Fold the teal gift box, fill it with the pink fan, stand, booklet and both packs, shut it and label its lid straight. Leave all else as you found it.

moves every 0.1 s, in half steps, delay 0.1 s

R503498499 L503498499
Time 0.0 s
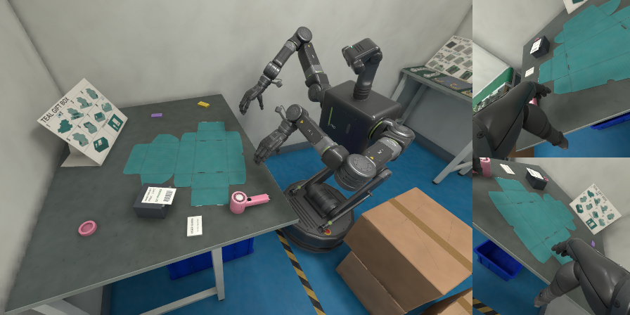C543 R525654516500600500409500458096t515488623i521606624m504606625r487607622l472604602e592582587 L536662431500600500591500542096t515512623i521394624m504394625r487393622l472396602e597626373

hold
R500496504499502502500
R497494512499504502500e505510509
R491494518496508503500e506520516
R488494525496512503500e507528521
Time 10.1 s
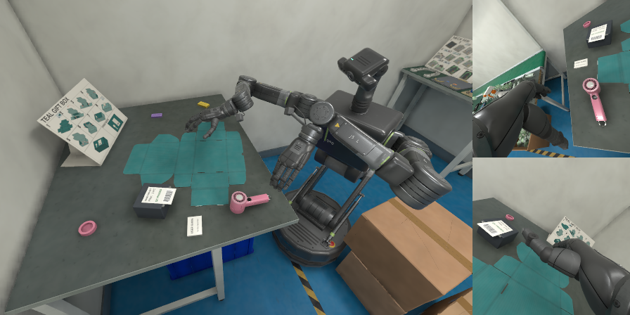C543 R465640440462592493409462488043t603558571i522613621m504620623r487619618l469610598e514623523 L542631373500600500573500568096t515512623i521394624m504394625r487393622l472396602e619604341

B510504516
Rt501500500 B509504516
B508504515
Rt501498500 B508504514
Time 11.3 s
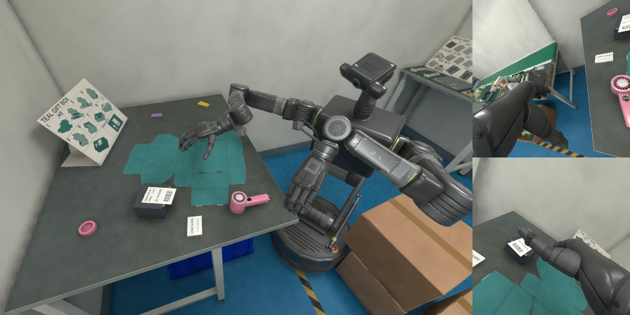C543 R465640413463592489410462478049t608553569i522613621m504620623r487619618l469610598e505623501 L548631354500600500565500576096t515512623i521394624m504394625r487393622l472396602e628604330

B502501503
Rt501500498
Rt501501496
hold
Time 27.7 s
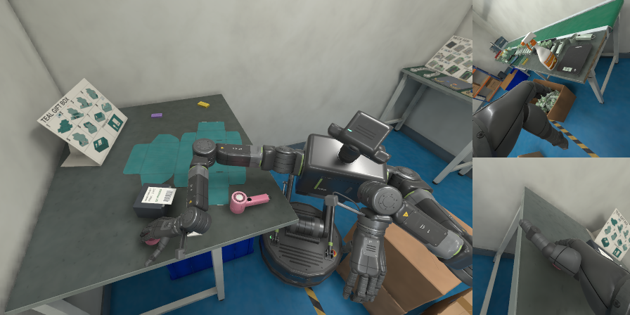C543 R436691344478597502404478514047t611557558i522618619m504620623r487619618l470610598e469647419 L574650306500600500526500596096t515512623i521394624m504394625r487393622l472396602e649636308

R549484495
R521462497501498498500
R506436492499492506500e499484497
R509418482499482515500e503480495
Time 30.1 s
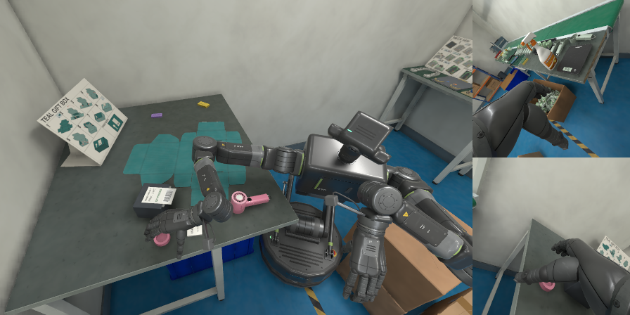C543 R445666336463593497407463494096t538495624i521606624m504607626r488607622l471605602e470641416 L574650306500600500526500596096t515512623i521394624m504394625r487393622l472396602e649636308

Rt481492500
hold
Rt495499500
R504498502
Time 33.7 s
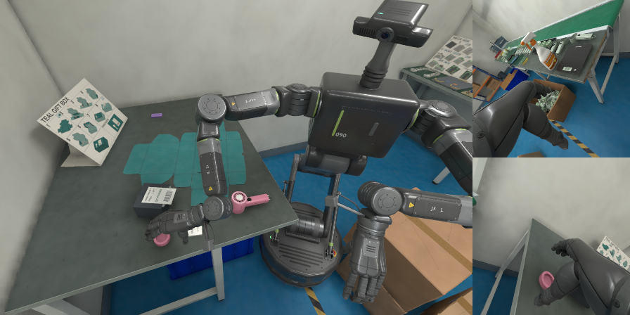C543 R445667336463593498407463494096t515488623i521606624m504606625r488607621l472604602e480590406 L574651306500600500527500596096t515512623i521394624m504394625r487393622l472396602e661604326

Re511474486 Le499474511
Re511476486 L504496502e499474511
R502494501e512474484 Le499474511
Re509478486 Le498478508
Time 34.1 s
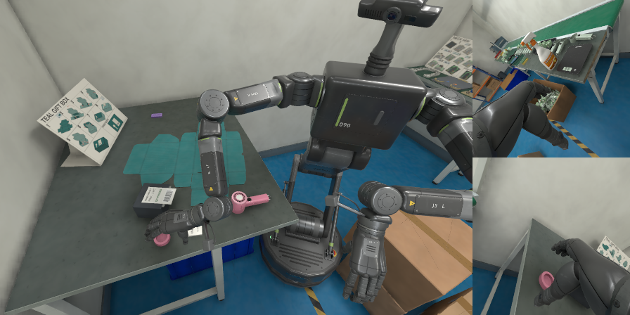C543 R445667336463593498407463494096t515488623i521606624m504606625r488607621l472604602e483585403 L574650306500600500527500596096t515512623i521394624m504394625r487393622l472396602e661599328

Re508484488 Le497484505
Re506488492 L501498503e497488505
Re506488492 Le497486505
R504494502e506488492 Le498486504
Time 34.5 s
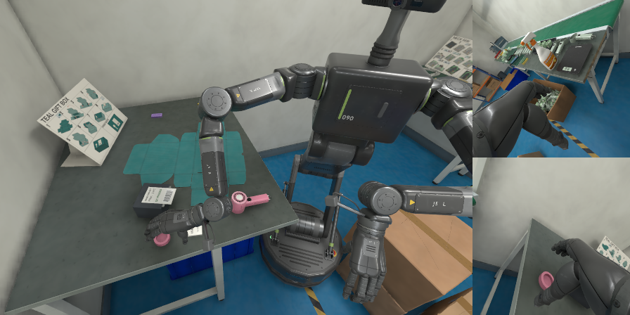C543 R445667336463593497407463494096t515488623i521606624m504606625r488607621l472604602e484582401 L574650306500600500527500596096t515512623i521394624m504394625r487393622l472396602e660596329

R504496502e505492494 Le498490504
Re504494495
hold
Re502496496 L504496502e499494502
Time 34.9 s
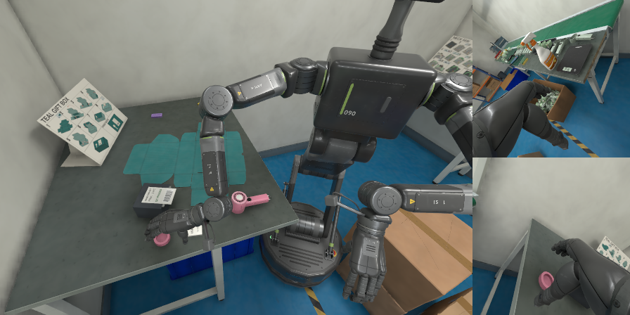C543 R445667336463593497407463494096t515488623i521606624m504606625r488607621l472604602e485581400 L574651306500600500526500596096t515512623i521394624m504394625r487393622l472396602e660594330

hold
hold
hold
hold
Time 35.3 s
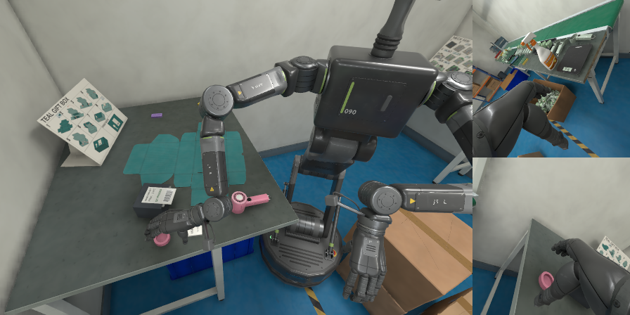C543 R445667336463593497408463494096t515488623i521606624m504606625r488607621l472604602e485581400 L574650306500600500526500596096t515512623i521394624m504394625r487393622l472396602e660594330

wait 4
R508496497500498500500
R519496489501494498500
R532498475504490497500
R545498466505486498500e509514486
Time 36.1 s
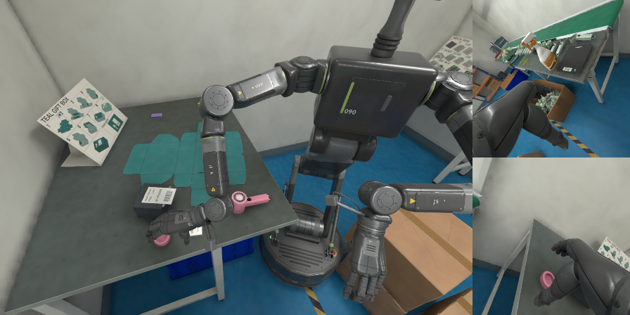C543 R448667334464593497407464490096t515488623i521606624m504606625r488607621l472604602e486581399 L574650306500600500526500596096t515512623i521394624m504394625r487393622l472396602e660594330

R558500457508482497500e511520486
R572500452508478497500e513526482
R584498445511474496500e517524479
R595496441511470496500e518528480
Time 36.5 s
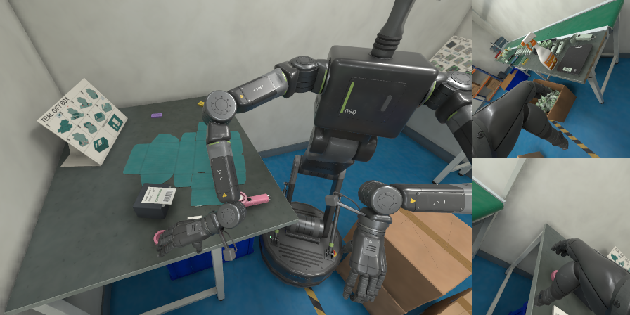C543 R462667324466594498409467474096t515488623i521606624m504606625r488607621l472604602e488585395 L574650306500600500526500596096t515512623i521394624m504394625r487393622l472396602e660594330

R605492438511468496500e522530477
R614488437510466498500e525534476
R623484437511464496500e527538475
R624476440510462498500e530542479
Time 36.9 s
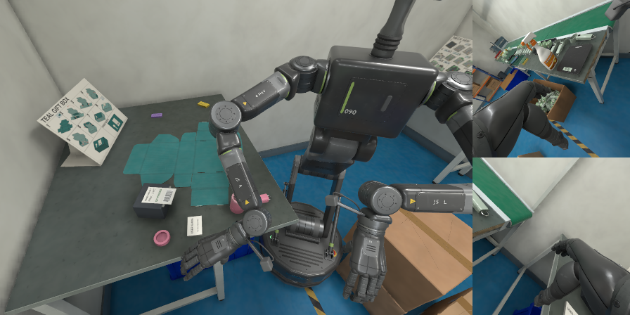C543 R485666311469595498418472451096t515488623i521606624m504606625r488607621l472604602e493592391 L574650306500600500526500596096t515512623i521394624m504394625r487393622l472396602e660594330

R625472443508462497500e534548481
R624466451508464497500e535550482
R616460458505466498500e537550482
R609454463504468500500e540552486
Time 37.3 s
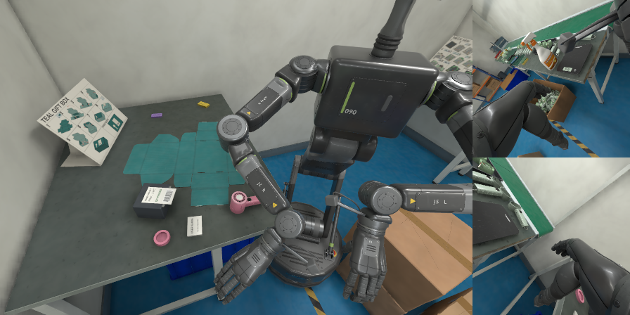C543 R509659300471596496432477430096t515488623i521606624m504606625r488607621l472604602e500601387 L574650306500600500526500596096t515512623i521394624m504394625r487393622l472396602e660594330

R599448470504470500500e543554489
R582448477504474500500e546556493
R562448486504478500500e546556497
R547450494505482498500e547556500
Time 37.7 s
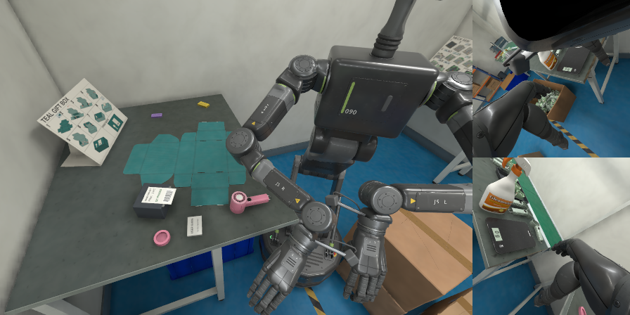C543 R526649295473596494447479418096t515488623i521606624m504606625r488607621l472604602e509612385 L574650306500600500526500596096t515512623i521394624m504394625r487393622l472396602e660593330

R530454501505484498500e547554505
R511460510505488498500e547552509
R494470517507492499500e548550512
R482478524510496498500e548550512
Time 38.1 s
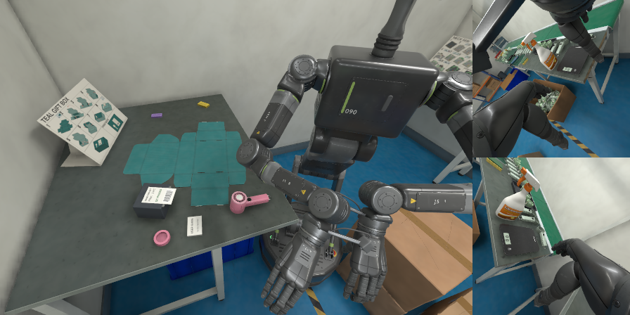C543 R529642296475597496454484413096t515488623i521606624m504606625r488607621l472604602e518623387 L574650306500600500526500596096t515512623i521394624m504394625r487393622l472396602e660593330

R472488531512498499500e547546514
R465498536512500497500e545542517
R462506542514502498500e542538518
R460514547515502496500e541534517
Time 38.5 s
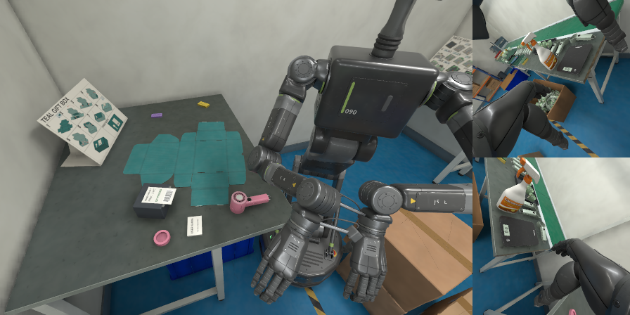C543 R523641304477597504454493411096t515488623i521606624m504606625r488607621l472604602e527632391 L574650306500600500526500596096t515512623i521394624m504394625r487393622l472396602e660593330

R459520549515504496500e538530518
R460524552515504496500e533526518
R465526550515504496500e530522517
R469524547515502496500e527520513
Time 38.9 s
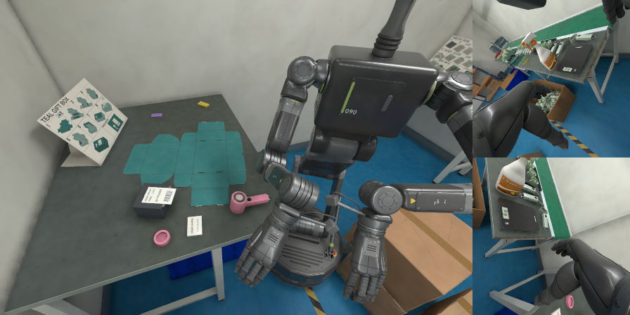C543 R514646314481597515452504412096t515488623i521606624m504606625r488607621l472604602e534638395 L574650306500600500526500596096t515512623i521394624m504394625r487393622l472396602e660593330

R473522542513502495500e523514511
R480520537511502496500e517512510
R486514529508504497500e514508509
R492510521505502498500e509506504
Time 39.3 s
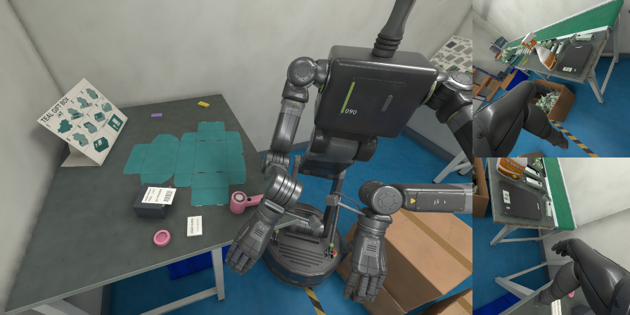C543 R510651322484596523451513414096t515488623i521606624m504606625r488607621l472604602e538641397 L574650306500600500526500596096t515512623i521394624m504394625r487393622l472396602e660593330

R497504512
R500500504502500501500
hold
hold
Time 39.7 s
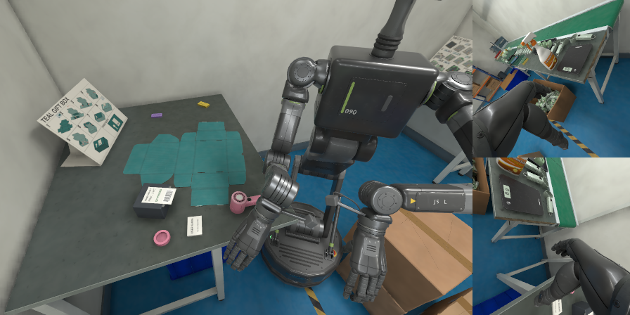C543 R509652323484596525451514414096t515488623i521606624m504606625r488607621l472604602e539641398 L574650306500600500526500596096t515512623i521394624m504394625r487393622l472396602e660593330

hold
B499500498
B491502488
B478504470
R503494508 B466507453
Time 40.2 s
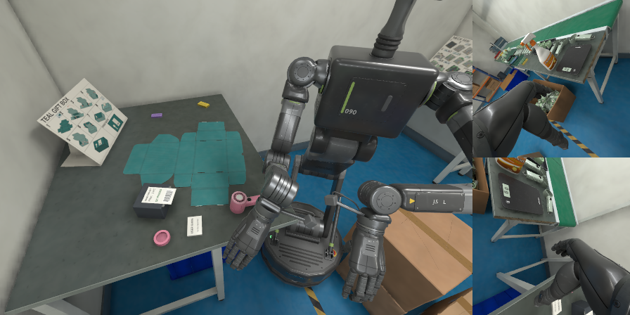C543 R507652326485596526449515415096t515488623i521606624m504606625r488607621l472604602e540641404 L572651308500600501529499596096t515512623i521394624m504394625r487393622l472396602e658593332

B459509444
B460509446
B467507456
B482504474
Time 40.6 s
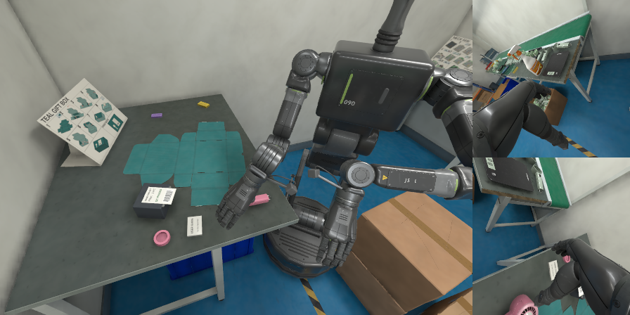C543 R502651361489596526436514424096t515488623i521606624m504606625r488607621l472604602e545641430 L564649333500600499543501590096t515512623i521394624m504394625r487393622l472396602e652593340

B494499488
B498492490
B495483481
B490473468
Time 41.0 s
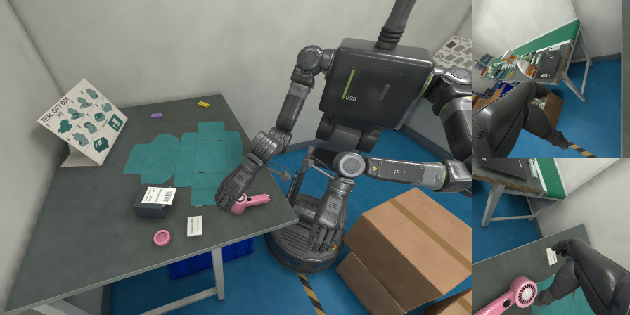C543 R499652367490595528433515427096t515488623i521606624m504606625r488607621l472604602e543641436 L559651336500600501547499588096t515512623i521394624m504394625r487393622l472396602e645594342

B485464457
B481457448
B478450440
B476445433
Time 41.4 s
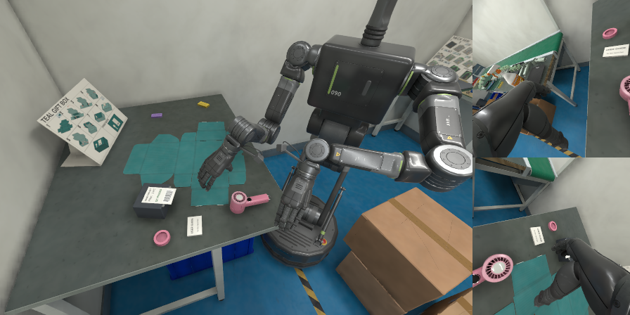C543 R479651399494596529424514437096t515488623i521606624m504606625r488607621l472604602e531641463 L534650361500600500559500581096t515512623i521394624m504394625r487393622l472396602e619593355

B474441427
B472438423
B471436421
B471436421
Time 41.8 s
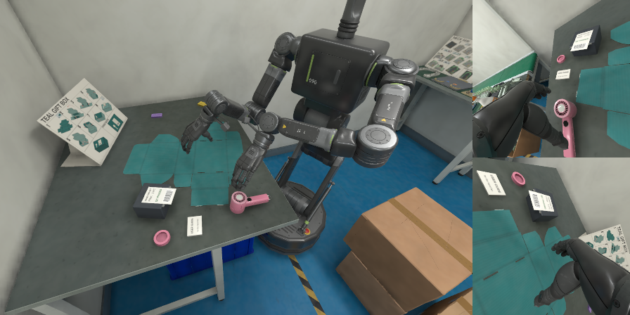C543 R456652452500596529412514454096t515488623i521606624m504606625r488607621l472604602e521641505 L502651403500600500574500567096t515512623i521394624m504394625r487393622l472396602e583593380

B472437422
B474441427
B475444430
B478450438
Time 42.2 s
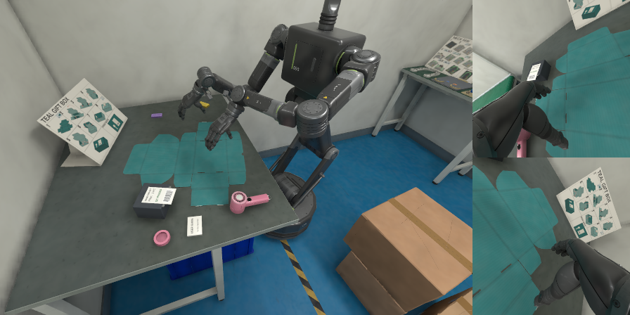C543 R444652513507596528404514475096t515488623i521606624m504606625r488607621l472604602e519641548 L478650455500600500587500549096t515512623i521394624m504394625r487393622l472396602e553593413

B481456446
B484463455
B488471465
B492479474
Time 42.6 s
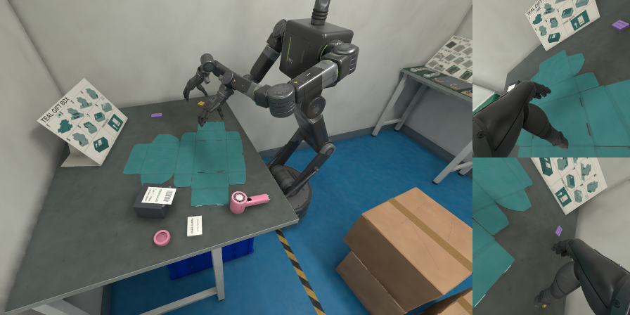C543 R445652554511596527402514490096t515488623i521606624m504606625r488607621l472604602e524641575 L470650491500600500594500535096t515512623i521394624m504394625r487393622l472396602e538593437

B496489487
hold
hold
hold
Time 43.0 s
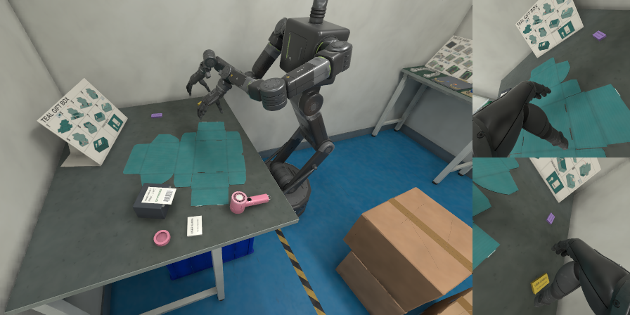C543 R446652563512596527401514493096t515488623i521606624m504606625r488607621l472604602e525641580 L469650500500600500595500532096t515512623i521394624m504394625r487393622l472396602e536593441

hold
hold
hold
hold
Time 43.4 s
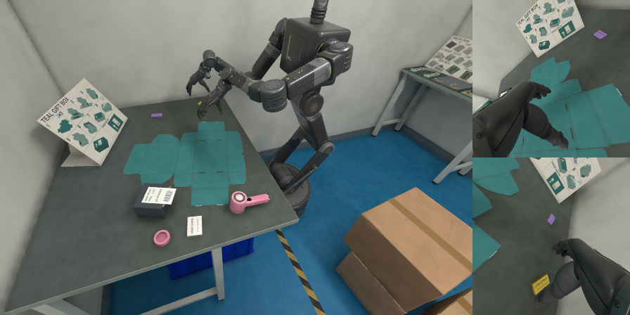C543 R446651563512596527401514493096t515488623i521606624m504606625r488607621l472604602e525641580 L469650500500600500595500532096t515512623i521394624m504394625r487393622l472396602e536593441

hold
hold
L503498499
hold
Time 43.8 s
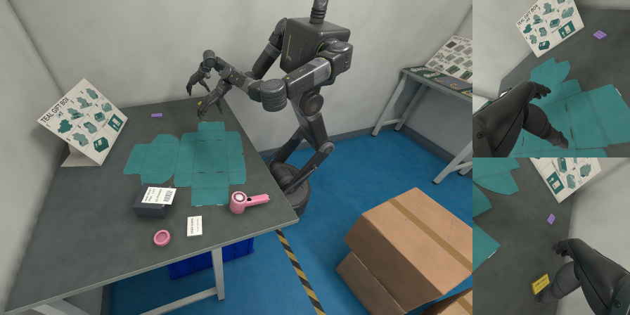C543 R446652563512596527401514493096t515488623i521606624m504606625r488607621l472604602e525641580 L469650499500600500595500532096t515512623i521394624m504394625r487393622l472396602e536593441

hold
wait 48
Le509534504
L502498501e519568511
Le526586519
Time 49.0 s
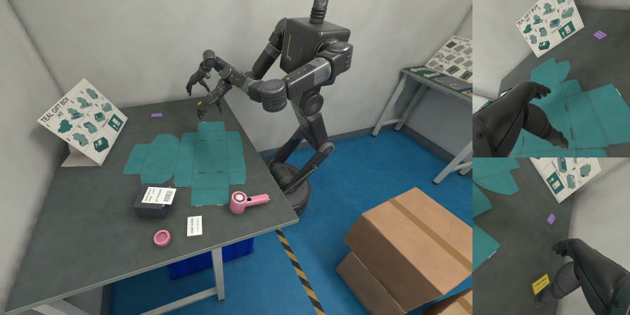C543 R446651563512596527401514493096t515488623i521606624m504606625r488607621l472604602e525641580 L469650500500600500595500532096t515512623i521394624m504394625r487393622l472396602e538600442

Le527586526
Le528582534
L502498501e529578541
Le528572547
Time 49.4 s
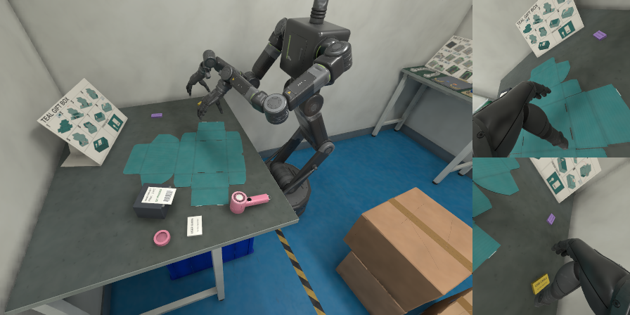C543 R446652563512596527401514493096t515488623i521606624m504606625r488607621l472604602e525641580 L469650500500600500595500532096t515512623i521394624m504394625r487393622l472396602e543616448

Le529570554
Le530564559
Le531560566
Le530554572
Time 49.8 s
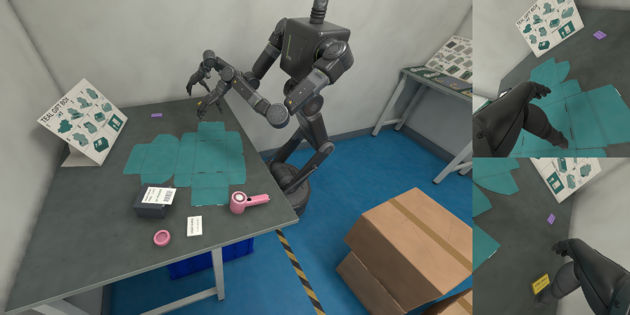C543 R446651563512596527401514493096t515488623i521606624m504606625r488607621l472604602e525641580 L469650500500600500595500532096t515512623i521394624m504394625r487393622l472396602e549630460

Le529546578
Le522532564
L503498499
hold
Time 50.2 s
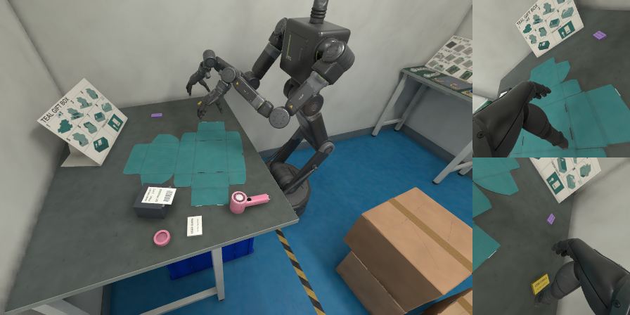C543 R446651563512596527401514493096t515488623i521606624m504606625r488607621l472604602e525641580 L469650500501600500595499532096t515512623i521394624m504394625r487393622l472396602e554636472

hold
hold
R510516452500494500500e497498512 L497508445496506498500e500486436
R519534405500486500500e490496522 L493520390491512496500e504474386
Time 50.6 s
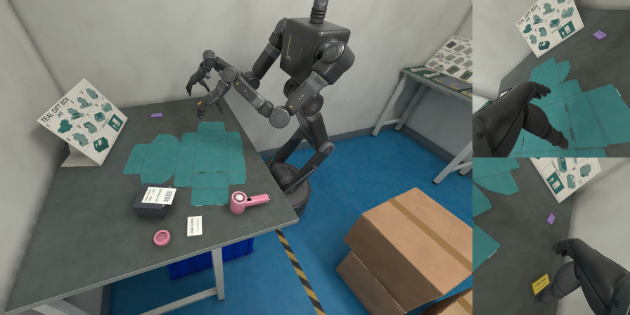C543 R446652562512596527401514493096t515488623i521606624m504606625r487607621l472604602e525641581 L469650499500600500595500531096t515512623i521394624m504394625r487393622l472396602e553636468

R526546377502482501500e480490524 L490526355490514493500e515472381
R525546374500482500500e473482516 L491526353493514492500e522480413
R525546379497482501500e465474503 L491522362492514494500e524486436
R524548385497484501500e469474485 L491524362490516493500e524484441
